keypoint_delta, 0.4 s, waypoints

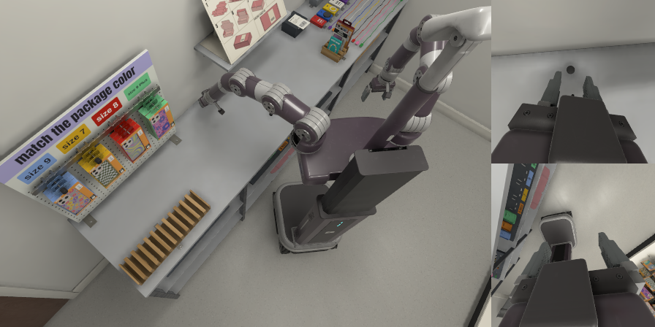R 648 1221 916, 0 100 0, 100 0 10, 94. L -182 1377 989, -28 86 43, 82 -2 57, 44. Base. Camera 1435, 2 91 42, 100 -2 0

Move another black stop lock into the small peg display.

R499500499501499500501499500 L482544524495501496495498495 B500500500
